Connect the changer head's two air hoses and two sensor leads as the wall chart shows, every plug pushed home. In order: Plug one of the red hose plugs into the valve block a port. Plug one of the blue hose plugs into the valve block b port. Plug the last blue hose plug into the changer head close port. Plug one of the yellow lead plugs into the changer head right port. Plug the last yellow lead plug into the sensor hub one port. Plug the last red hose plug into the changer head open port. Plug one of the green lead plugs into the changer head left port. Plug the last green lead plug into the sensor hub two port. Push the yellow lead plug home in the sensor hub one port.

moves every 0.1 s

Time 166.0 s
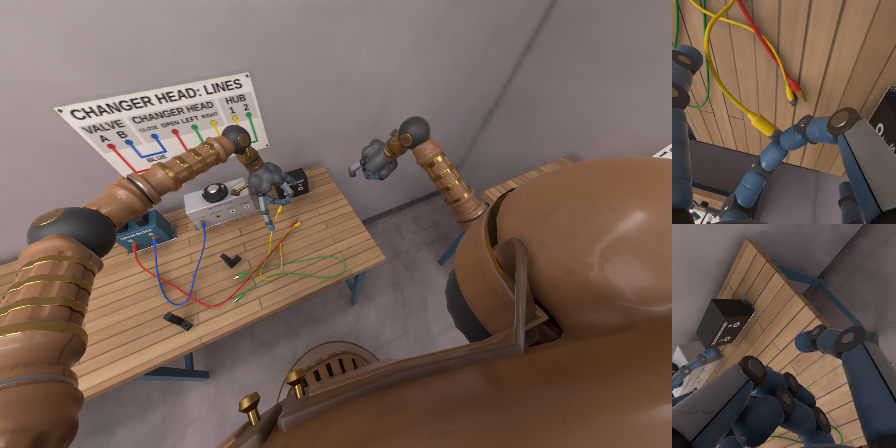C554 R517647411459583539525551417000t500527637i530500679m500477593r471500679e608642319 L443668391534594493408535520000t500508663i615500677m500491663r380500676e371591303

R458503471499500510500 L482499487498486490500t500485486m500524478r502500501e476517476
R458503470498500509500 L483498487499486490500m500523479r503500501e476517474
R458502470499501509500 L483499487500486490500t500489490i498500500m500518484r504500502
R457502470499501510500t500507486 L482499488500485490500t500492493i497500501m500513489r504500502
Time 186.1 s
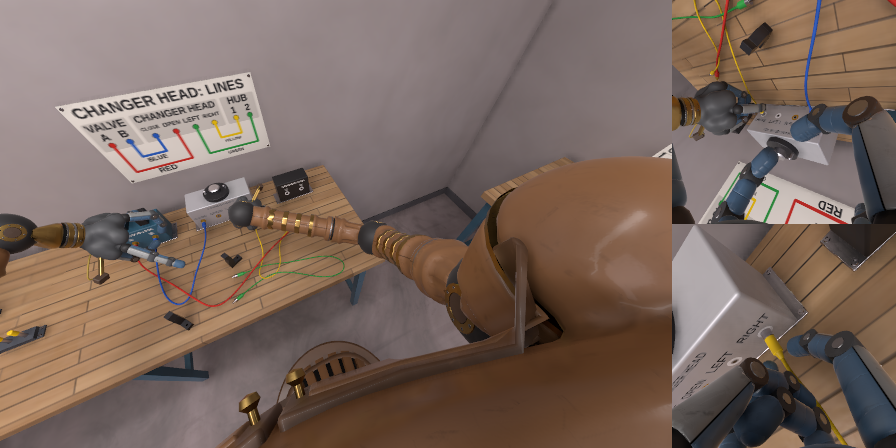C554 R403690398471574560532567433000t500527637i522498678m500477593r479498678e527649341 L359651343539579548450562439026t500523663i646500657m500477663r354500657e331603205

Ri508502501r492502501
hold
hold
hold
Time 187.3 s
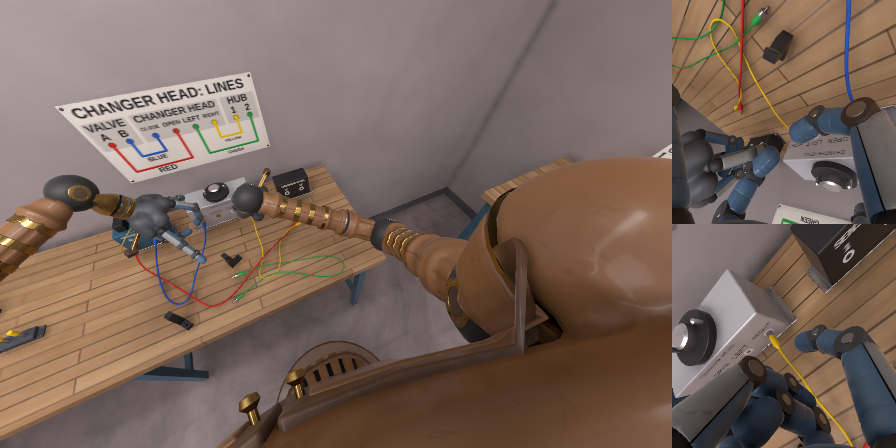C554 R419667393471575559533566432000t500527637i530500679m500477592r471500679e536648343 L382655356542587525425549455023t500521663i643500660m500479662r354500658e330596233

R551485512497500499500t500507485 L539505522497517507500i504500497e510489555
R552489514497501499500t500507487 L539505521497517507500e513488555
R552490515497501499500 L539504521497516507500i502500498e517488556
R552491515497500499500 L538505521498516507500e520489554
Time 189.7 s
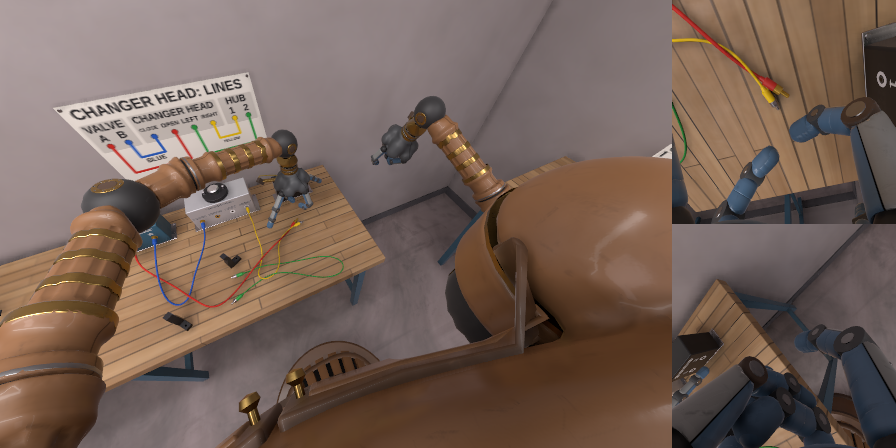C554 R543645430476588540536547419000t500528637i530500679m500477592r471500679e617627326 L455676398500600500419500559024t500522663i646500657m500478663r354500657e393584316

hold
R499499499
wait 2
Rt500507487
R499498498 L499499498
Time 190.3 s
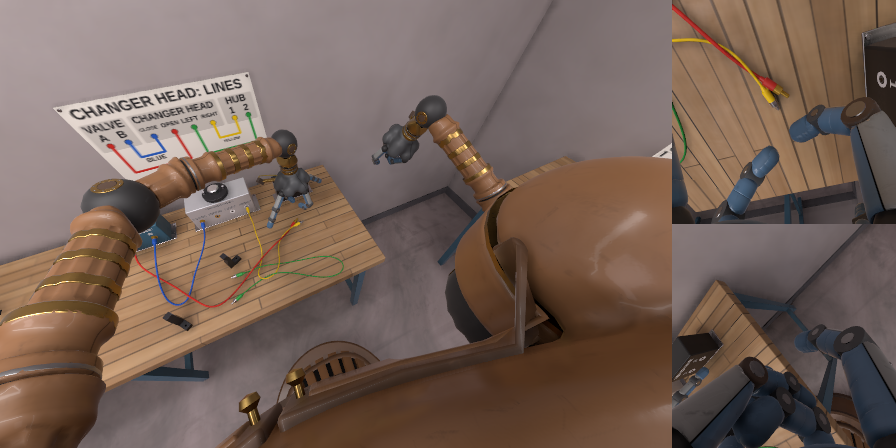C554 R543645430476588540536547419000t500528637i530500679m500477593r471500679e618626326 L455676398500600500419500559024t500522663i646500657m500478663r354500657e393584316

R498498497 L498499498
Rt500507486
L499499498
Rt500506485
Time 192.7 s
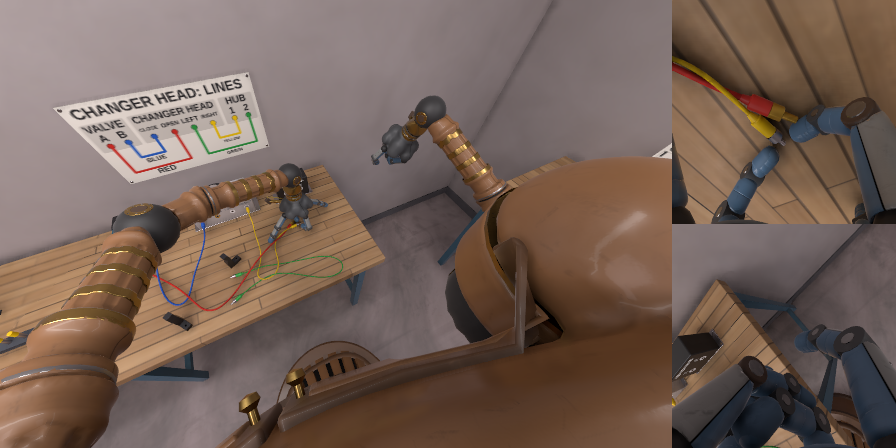C554 R542645430476588540536547419000t500528637i530500679m500477592r471500679e617626326 L455704393500600500434500575024t500522663i646500657m500478663r354500657e396599314

L499499498
Rt500507487 L499499498501501500500t500495500m500504500
L499499498501504500500m500505500
L498499497500505499500t500495500
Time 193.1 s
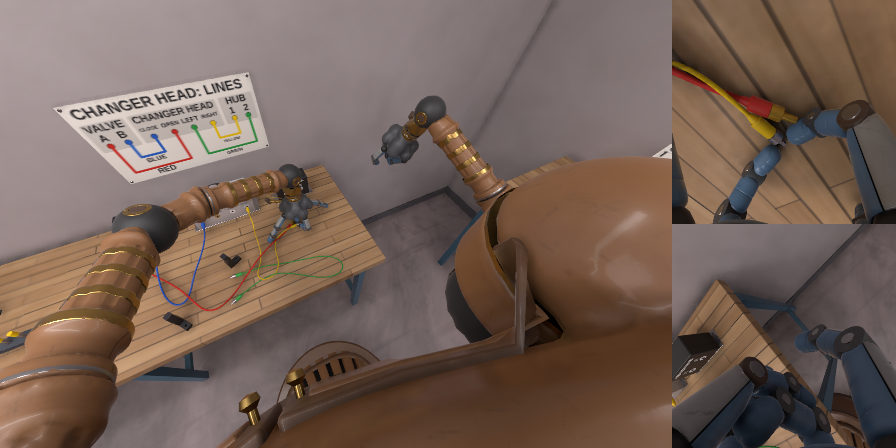C554 R542645430476588540536547419000t500528637i530500679m500477592r471500679e617626326 L455704393500600500437500578016t500517663i646500657m500482663r354500657e396599314

Rt500507486 Lt500495500m500505500
L499499498500501500500t500495500m500505500
Rt500506485 Lt500495500m500505500
L500497499t500495500m500505500
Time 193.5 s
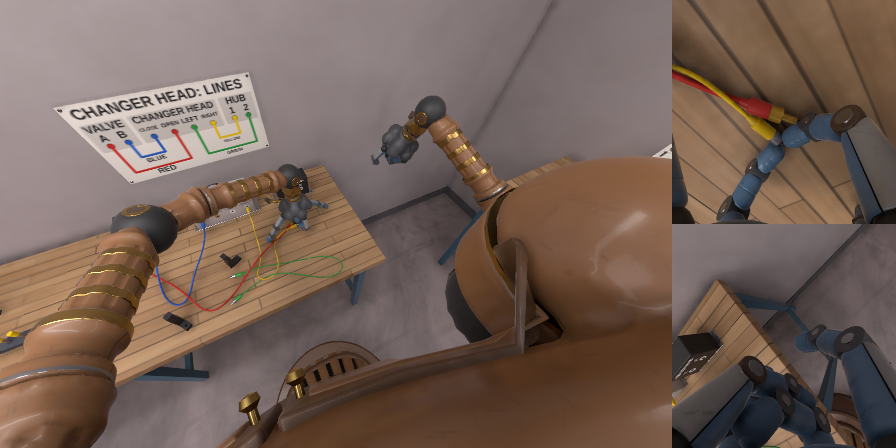C554 R542645430476588540536547419000t500528637i530500679m500477592r471500679e617626326 L455704393500600500439500579004t500511663i646500657m500487663r354500657e395599313

L500493499t500495500m500505500
Rt500507485 L500489499t500499498i499500501m500503497r500500501e502493503
Rt500507486 L499486499t500496497i495500504m500507495r503500503
L499484499t500495496i493500506m500507495r507500506
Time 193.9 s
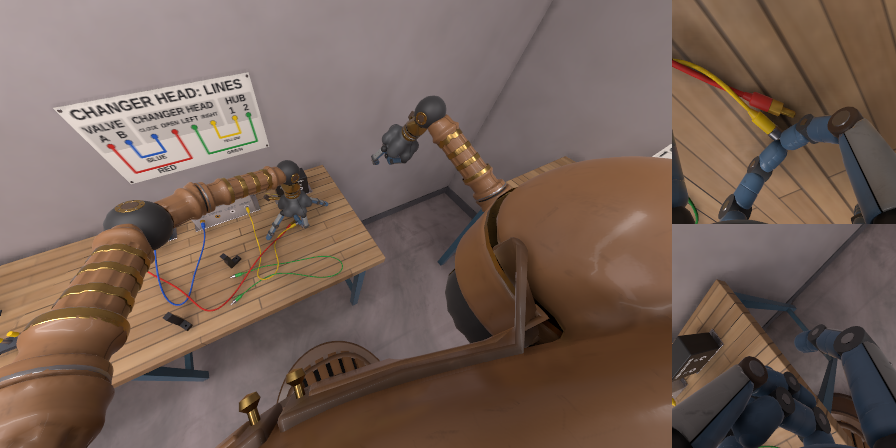C554 R542645430476588540536547419000t500527637i530500679m500477592r471500679e617626326 L455699393500600500439500579000t500509663i643500660m500490662r356500659e394597314

L500484498i492500506r508500506
L500488498t500494496i492500506m500508495r508500506
Rt500507485 L499494499t500494495i492500506m500509493r508500506
Lt500493495i492500505m500510493r508500505
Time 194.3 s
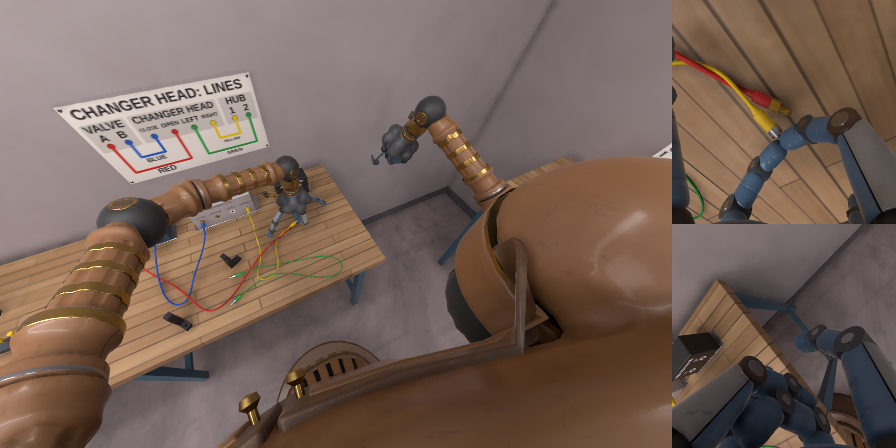C554 R542645430476588540536547419000t500528637i530500679m500477592r471500679e617626326 L455695393500600500439500579000t500508663i634500667m500490663r366500667e393594314

L500498499t500493494i492500505m500511492r508500505
Li493500504m501512491r508500505
Lt500492493i494500503
Rt500507487 Li495500503m500513490r505500503
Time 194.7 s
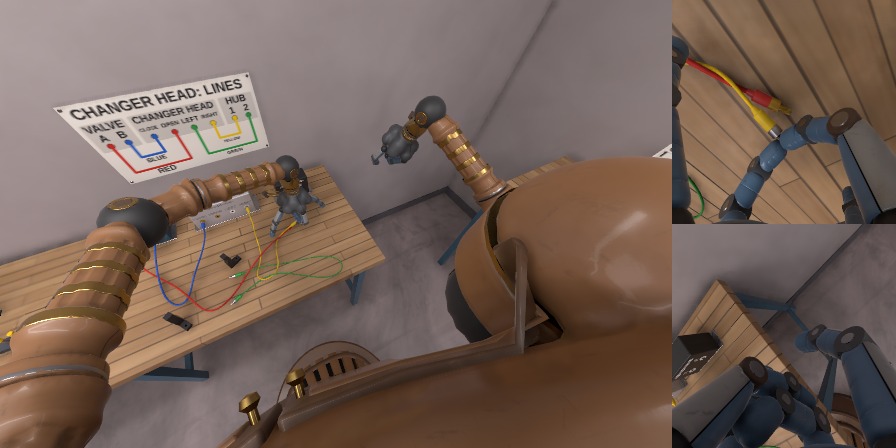C554 R542645430476588540536547419000t500528637i530500679m500477592r471500679e617626326 L455695393500600500439500579000t500508663i625500672m500490663r375500672e393594314

L500499498t500491492m500514489r504500502
L502500495500503500500i498500502
Rt500507486 L505500491500507500500t500490492i498500501m501515488r502500501
Rt500507485 L509500486500510500500t500489491i498500501m501516487r502500501
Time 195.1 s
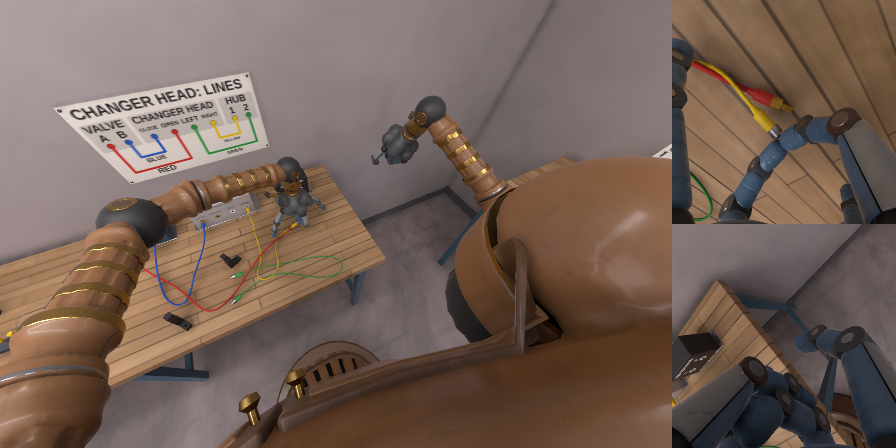C554 R542645430476588540536547419000t500528637i530500679m500477592r471500679e617626326 L457695391500600500444500583000t500508663i622500674m500490663r378500674e392595314

L511500483500513500500m500517486e500497501
L513502481500515500500t500489490
L513503482500515500500t500488490i501500499m500518485r499500500
L511508484500512500500t500488489m500519484
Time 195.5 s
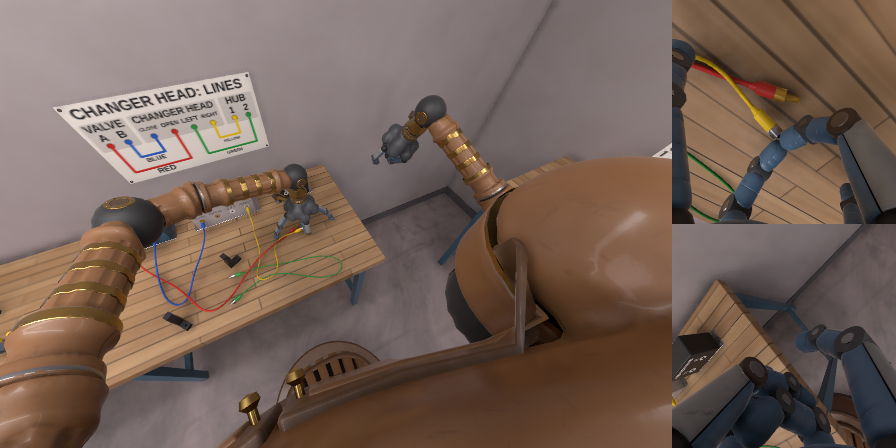C554 R542645430476588540536547419000t500528637i530500679m500477592r471500679e617626326 L462697383500600500464500593000t500508663i621500674m500490663r378500674e391594314

Rt500507487 L507511487500509500500t500487489
L505511491499506499500t500487488m500520482
L503509495500504499500
L502506497t500486488i499500501m500522481r501500500
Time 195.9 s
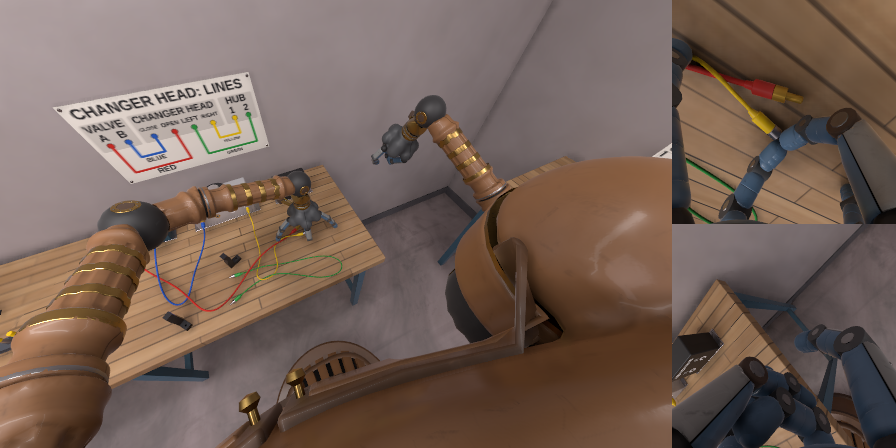C554 R542645430476588540536547419000t500528637i530500679m500477592r471500679e617626326 L465701380499600500473500596000t500508663i623500673m500490663r378500674e392596313

Rt500506486
Rt500506485 Lt500485486i497500502m500523479r502500501
L499503498t500484486i496500502m500524478r503500502
hold
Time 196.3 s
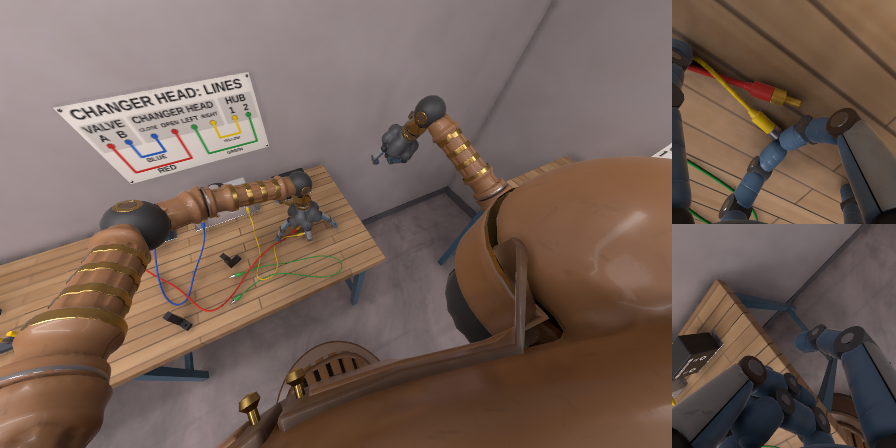C554 R542645430476588540536547419000t500527636i530500679m500477592r471500679e617626327 L464701381499600500473500596000t500508663i622499674m500490663r377500674e393596314

Lt500489489i501501499m500519483r499500499
Rt500507486 Lt500501495i512501493m500504492r494500497
Lt500512500i520501487m500491499r481500487
Lt500514501m500487501r487500492
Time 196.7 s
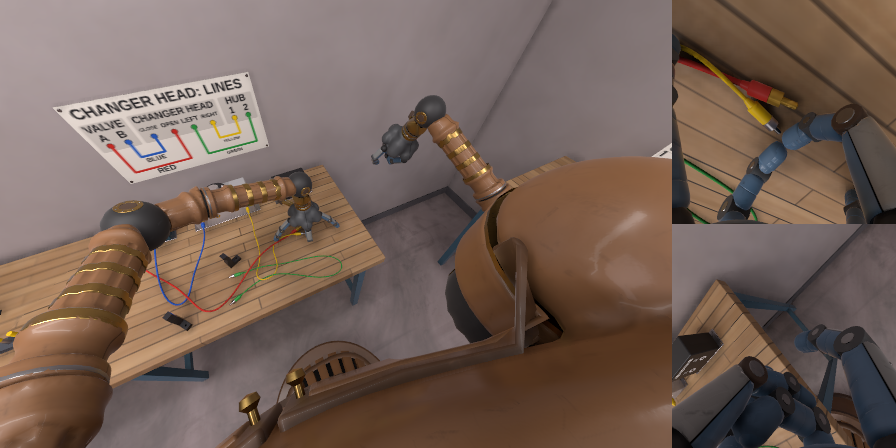C554 R542645430476588540536547419000t500528637i530500679m500477592r471500679e617626326 L464702380499600500473500596008t500515662i636500665m500487660r366500667e393596313

Lt500511502i516500488r484500488
Rt500507485 Lm500494502
Li503500497
L500499499500500500500
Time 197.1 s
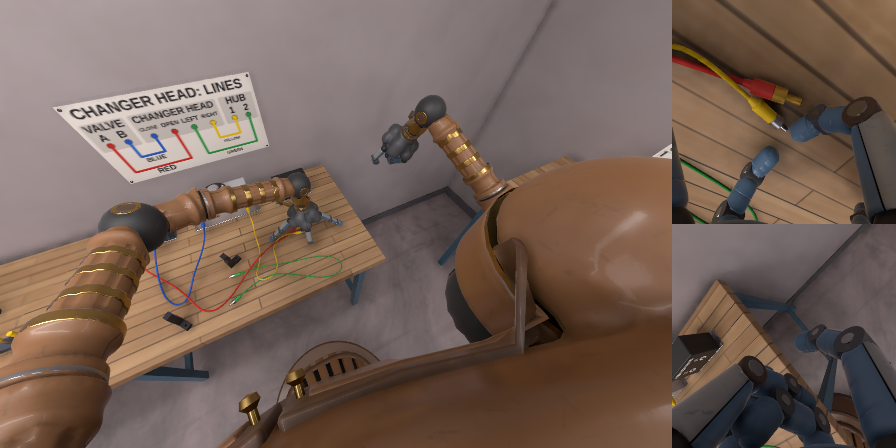C554 R542645430476588540536547419000t500528637i530500679m500477591r471500679e617626326 L465702380500600500472500596025t500522663i646500658m500478663r354500658e392597313

Lt500499500
hold
Rt500507487 L495499497
L490500496
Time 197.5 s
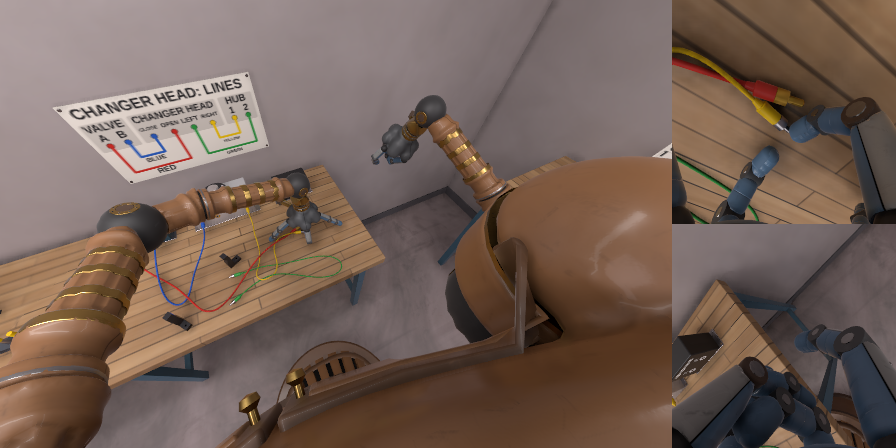C554 R542645430476588540536547419000t500528637i530500679m500477592r471500679e617626326 L463702380500600500472500596024t500521663i646500657m500478663r354500658e391597312

L488501496
Rt500507486 L489501495
Rt500506485 L492501496e497498499
L497503498
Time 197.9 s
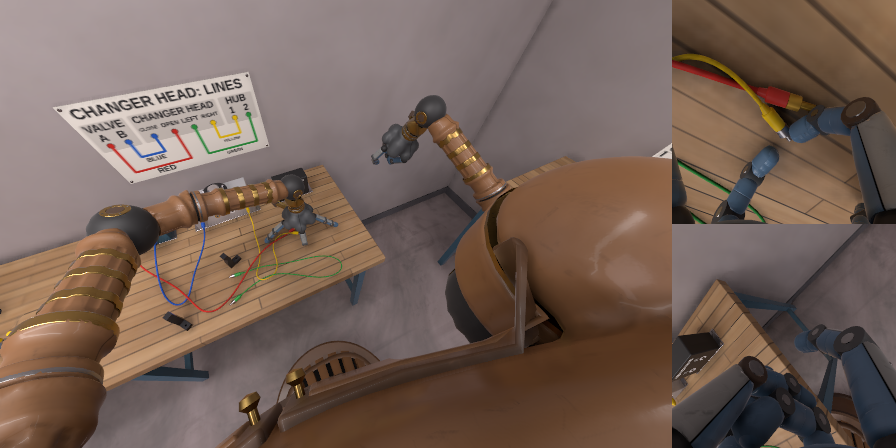C554 R542645430476588540536547419000t500528637i530500679m500477592r471500679e618626326 L459703379500600500472500596024t500521663i646500657m500478663r354500658e388597311

hold
Rt500507485
Lt500501500
Rt500507486
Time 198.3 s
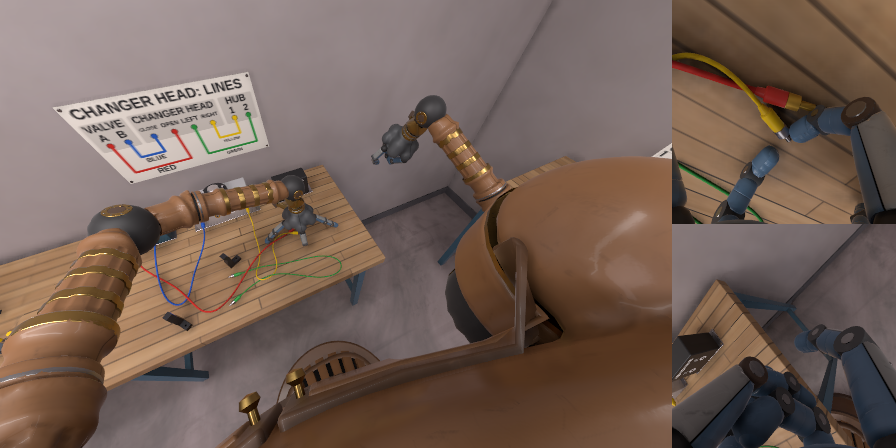C554 R542645430476588540536547419000t500527637i530500679m500477592r471500679e617626326 L459704379500600500473500596024t500522663i646500657m500478663r354500658e388597311

Rt500507487
hold
Rt500507486
Rt500507485 L500492499500501500500t500500501
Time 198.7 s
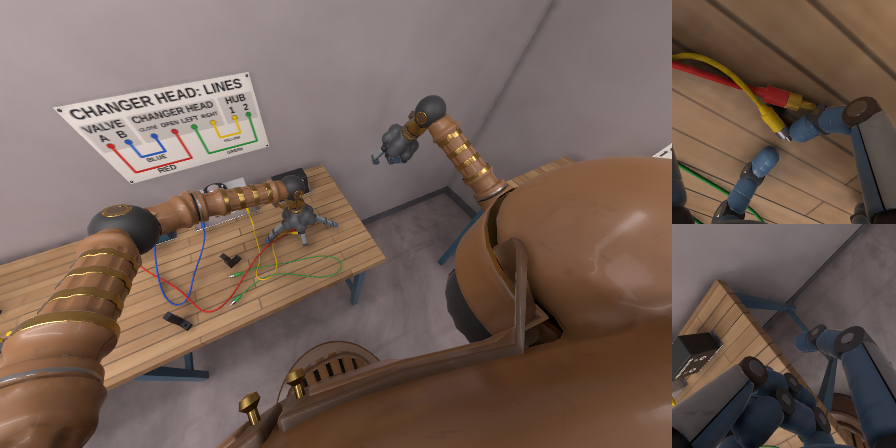C554 R542645430476588540536547419000t500528637i530500679m500477592r471500679e617626326 L459703379500600500473500596024t500522663i646500657m500478663r354500658e388597311

L501482499500503500500
L500480500500507500500t500499500
L499485500500511500500
L498490501500514500500
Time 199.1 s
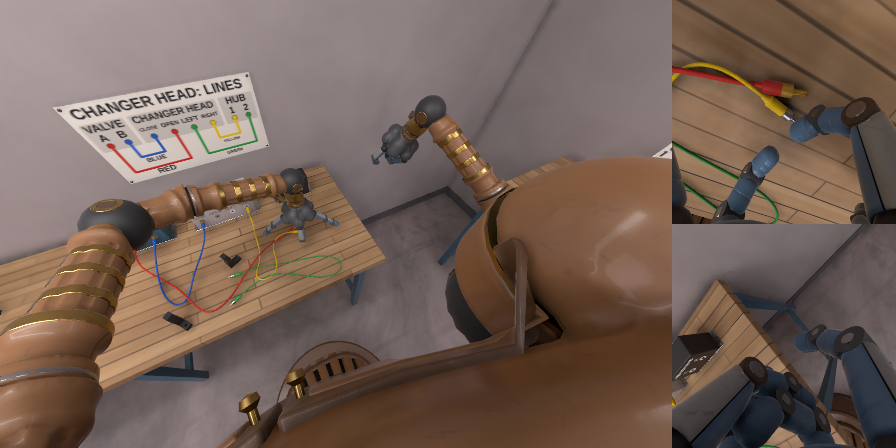C554 R542645430476588540536547419000t500528637i530500679m500477592r471500679e617626326 L459696379500600500486500599024t500522663i646500657m500478663r354500658e387593312

Rt500507487 L497493501500515500500
L497495501500513500500e502495502
L497495500500511500500e502495502
L498496500500509500500e503498502
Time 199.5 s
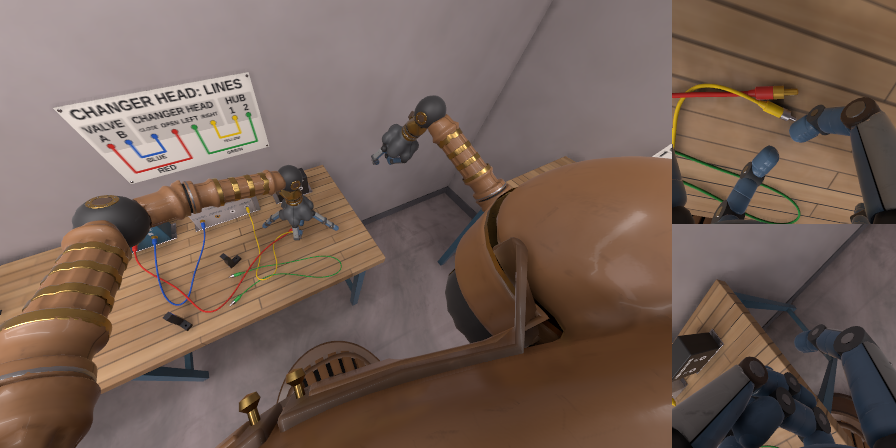C554 R542645430476588540536547419000t500528637i530500679m500477592r471500679e617626326 L458694380500600500506500600024t500522663i646500657m500478663r354500658e386591312

Rt500506486 L498497500500506500500
Rt500506485 L499498499500503500500
hold
hold
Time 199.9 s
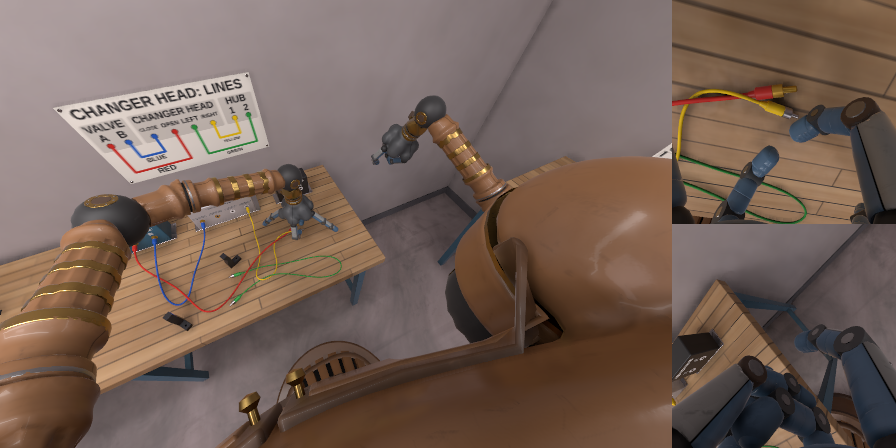C554 R542645430476588540536547419000t500527636i530500679m500477592r471500679e617626326 L458694380500600500510500600024t500522663i646500657m500478663r354500658e386590312

hold
Rt500507486
Rm500501511 L499499499
L497503503500498500500
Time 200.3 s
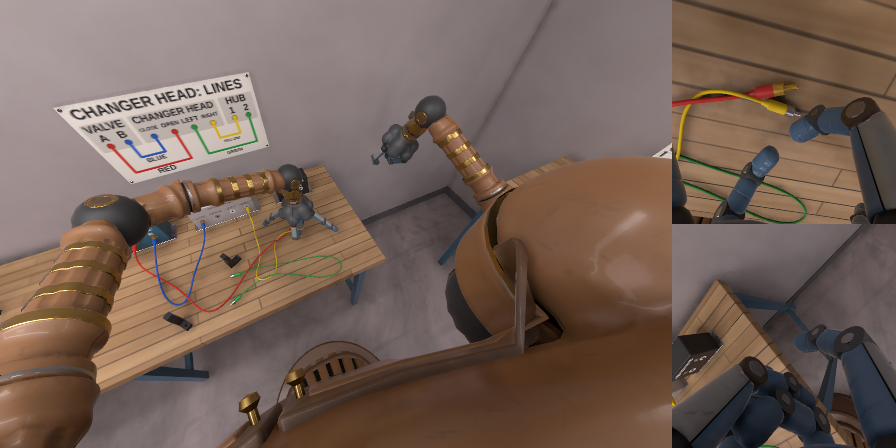C554 R542645430476588540536547419000t500528637i530500679m500477592r471500679e617626326 L458694381500600500509500600024t500522663i646500657m500478663r354500658e386590312

L494507508500495500500
Rt500507485 L494513508501495500500
L496518504501496500500
L498518501
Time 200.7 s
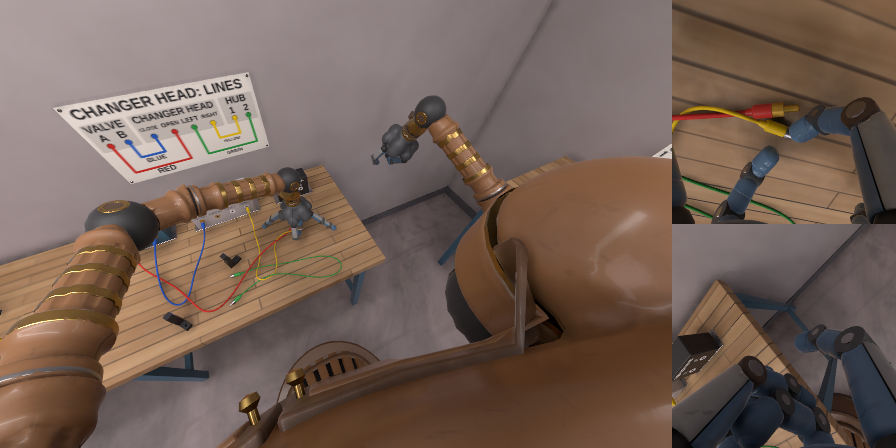C554 R542645430476588540536547419000t500528637i530500679m500477591r471500679e617626326 L456701384500600499503501600024t500521663i646500657m500478663r354500658e388594312

L499513499
L499506499
Rt500507487 L500502498e504500502
hold
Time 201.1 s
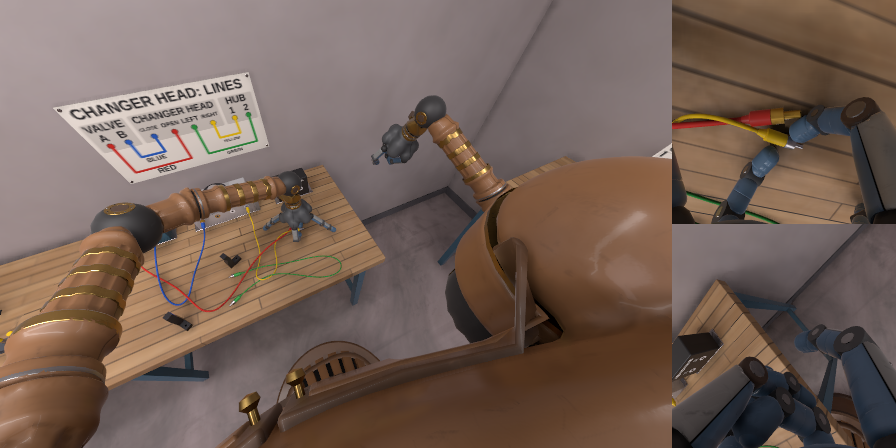C554 R542645430476588540536547419000t500528637i530500679m500477592r471500679e617626326 L456704384500600500503500600024t500521663i646500657m500478663r354500658e389596312

hold
hold
Rt500506485
Lt500501500
Lt500499500m500502500
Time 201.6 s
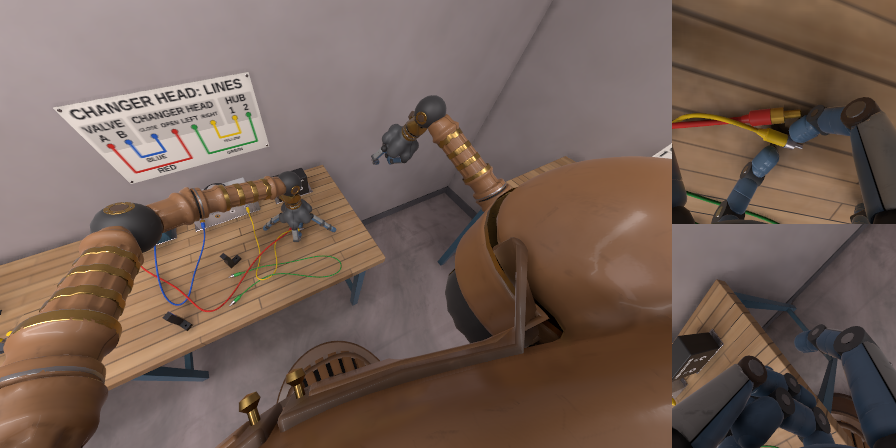C554 R542645430476588540536547419000t500528637i530500679m500476591r471500679e617626326 L456704384500600500503500600024t500522663i646500657m500478663r354500658e389596312

Lt500495500m500505500
hold
Rt500507486 Lt500495500m500505500
Lt500495500m500505500
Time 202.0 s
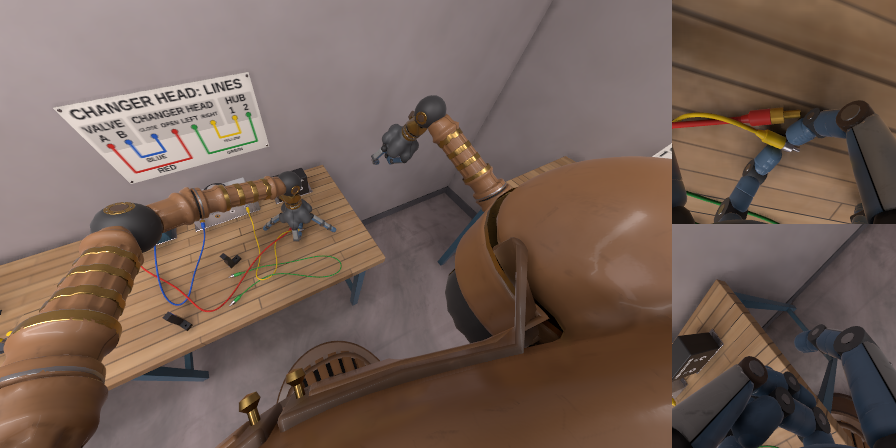C554 R542645430476588540536547419000t500527636i530500679m500476592r471500679e617626326 L456704384500600500503500600014t500516663i646500657m500483663r354500658e389596312

Lt500495500m500505500
L499498499t500498499m500503498
Rt500507485 L499489499t500493493i496500503m500513489r503500503
L499478499500499500500t500486487i494500505m500522480r507500506
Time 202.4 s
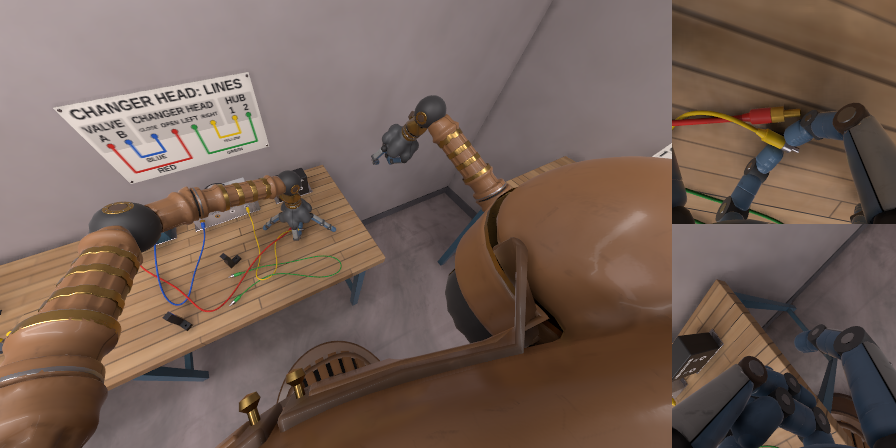C554 R542645430476588540536547419000t500528637i530500679m500476592r471500679e617626326 L456702384500600500503500600009t500514663i645500658m500485663r354500658e389595312

L497472501498494500500t500484485i492500506m500524478r509500508
L495474503496488500500t500485487i492500506m500523481r508500506e503489504
L494479505495484499500i492500506r508500506e506492505
Rt500507486 L493485506495483499500t500485488i492500505r506500505e507496504
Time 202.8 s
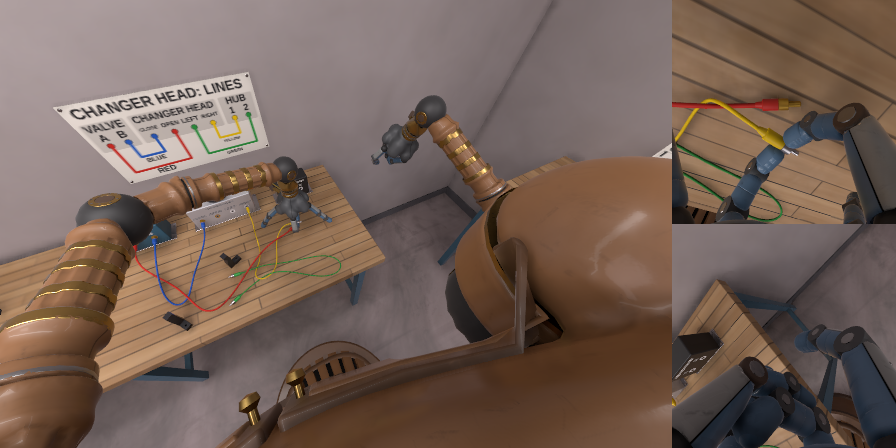C554 R542645430476588540536547419000t500528637i530500679m500477592r471500679e617626326 L454691386501600495486505599007t500513661i635500665m500487661r368500669e388590313

Rt500507487 L493488506495483499500i492500505
L493489506495483499500i492500505r501500500
Rt500507486 L492489505496483499500i494500504m499522482r502500501
Rt500507485 L493489505496484498500t500484487i494500504r505500503
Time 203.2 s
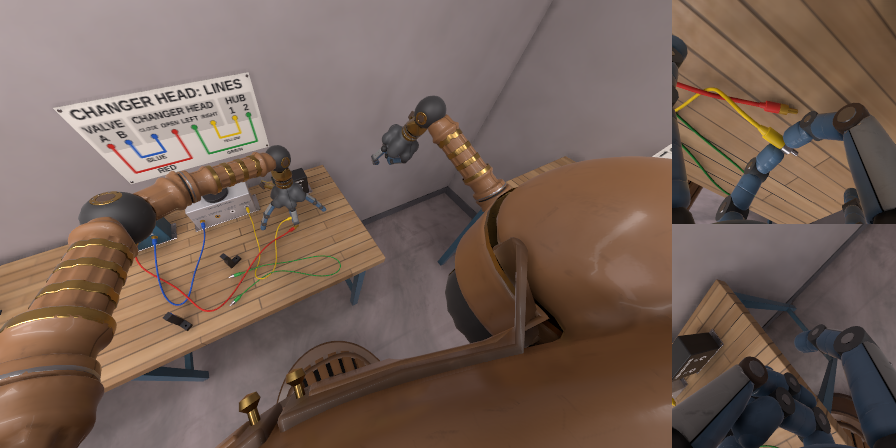C554 R542645430476588540536547419000t500528637i530500679m500477592r471500679e617626326 L451687388505599489460512591007t500513662i626500671m501487660r371500671e389590313

L493490504496484498500i493500504r506500504
L494490504496484497500i493500504r505500503e504499503
L494490503496484496500i493500503
L495491502496484496500r501500500
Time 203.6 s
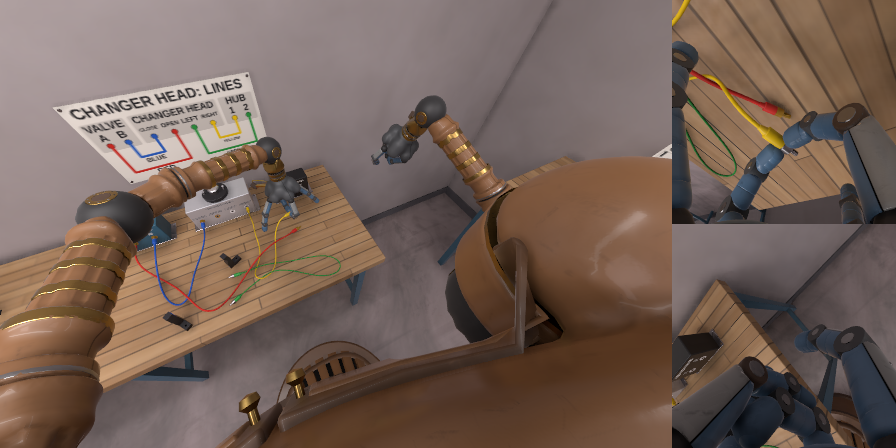C554 R542645430476588540536547419000t500528637i530500679m500477592r471500679e617626326 L449682391513598485440520577007t500513662i618500676m501487661r377500675e388589313

Rt500507487 L495492500495484495500
L496492499496484494500m498522483r501500500
L497493498497484493500r503500501
R499499498 L498494497497484493500e490506493
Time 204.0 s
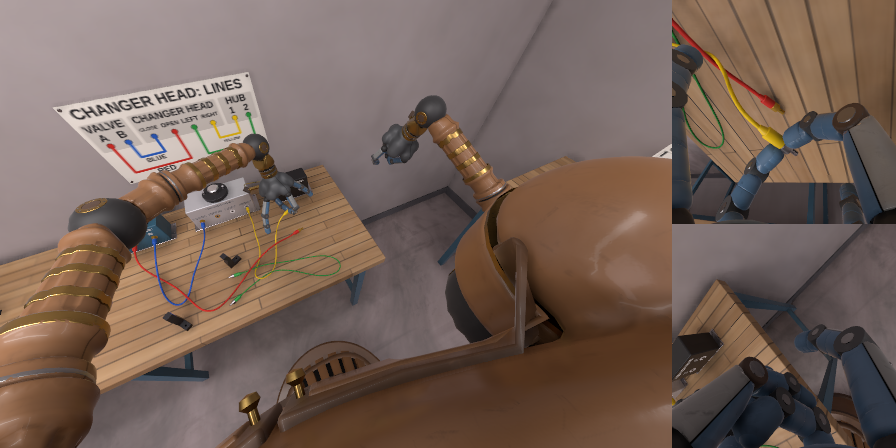C554 R543645430476588540536547419000t500528637i530500679m500477592r471500679e617626326 L448679391526595484424530558007t500513662i615500677m501487661r379500675e384592310

R492500493500500502500t500506485 L498494497497485492500r504500502e489506492
R483501486499500505500 L498494497498485492500r504500502
R473502479499500508500 L498494496498484492500
R466503474499500510500 L498494495498484492500
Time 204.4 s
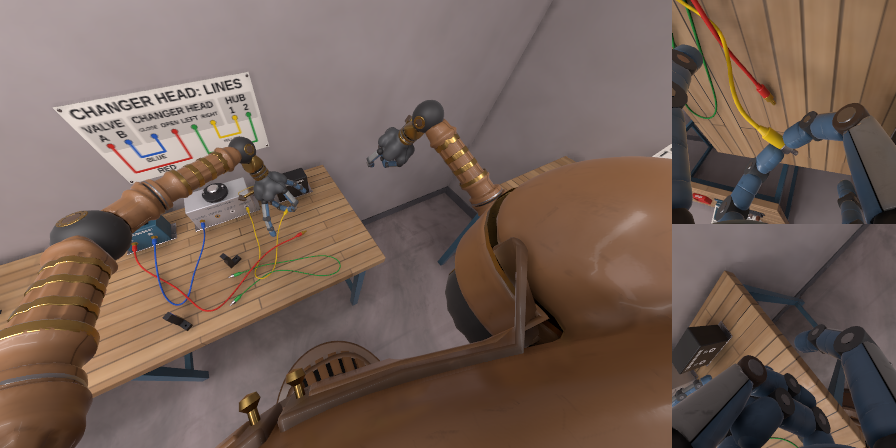C554 R535646425469587539533549419000t500527636i530500679m500476591r471500679e615631324 L448677390540591488417542537007t500513662i615500677m500487661r383500677e376595304

R462505472499501511500 L498494496499485492500
R462505471498501512500t500507486 L498494497500485492500e483510484
R462506471498501512500 L498495496500484492500e482511482
R461506471498501511500 L498494496500484492500e483513480
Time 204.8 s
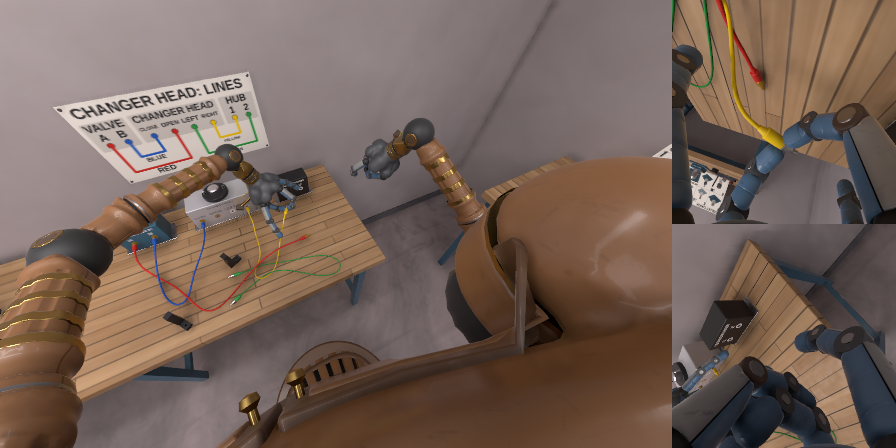C554 R518648413455581538522552417000t500528637i530500679m500476592r471500679e608644317 L448674390552585499416552516007t500513662i615500677m500487661r384500677e367600296

R460505471498500511500 L499494497501484491500e483514478
R460505470498500512500t500507485 L498494497502484491500
R461506471498501512500 L498494496502485492500
R461506471498502511500 L499494496502485492500
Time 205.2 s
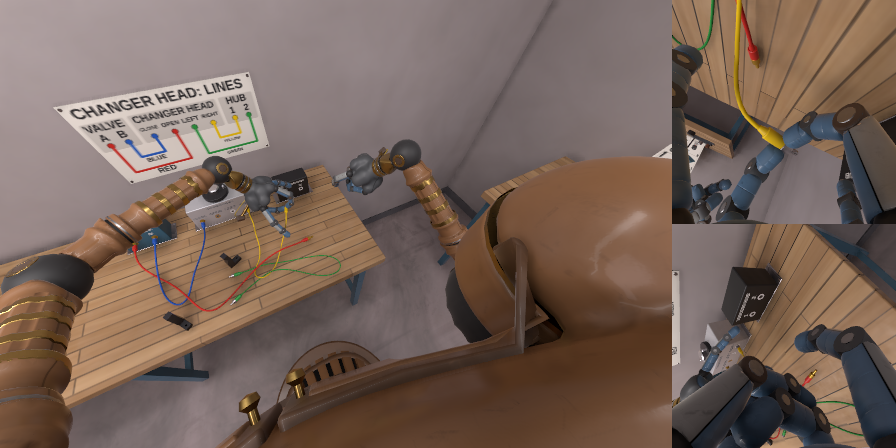C554 R500651400442573537512552416000t500528637i530500679m500476591r471500679e597657307 L448672389561578514421562496007t500513662i615500677m501487661r384500677e359606286

R461506470498502511500 L499495496502486493500
R461506470498502511500 L499495496502488494500
R462506471498502511500t500507487 L499496497502491495500e493507487
R462506472498502511500e472518469 L499497498501493497500
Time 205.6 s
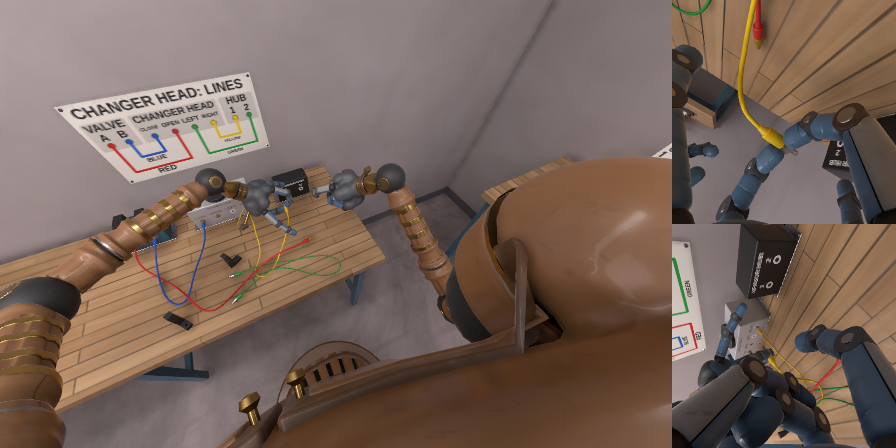C554 R482653388431563537500551414000t500528637i530500679m500477592r471500679e581669293 L448670389564572528429569484006t500513662i615500677m501487661r384500677e354610278

R465504475499501510500e496506481 L499498498501496498500
R471504478499501508500e515496493
R478504482498501506500t500506485e520492501
R484503486498501505500e518492504 L501499500
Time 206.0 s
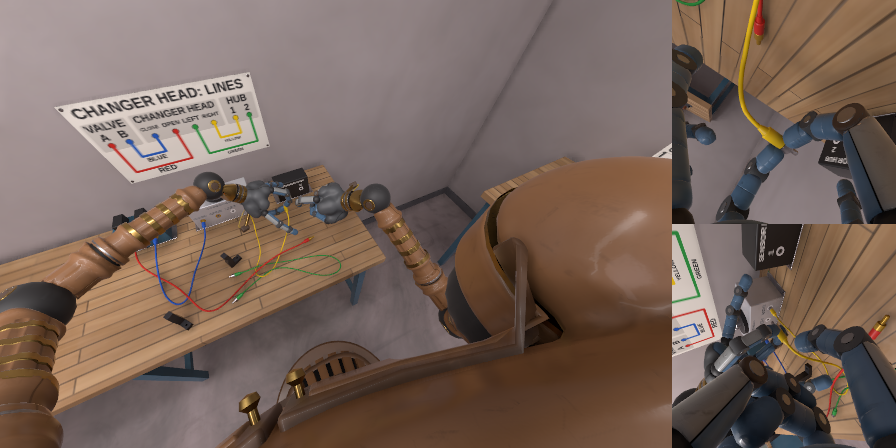C554 R468655378425554538491548413000t500528637i530500679m500477592r471500679e584669287 L447669389564571531431570482006t500513662i615500677m501487661r384500677e353611276

R491502491e512495504
Rt500507485
hold
Rt500507486
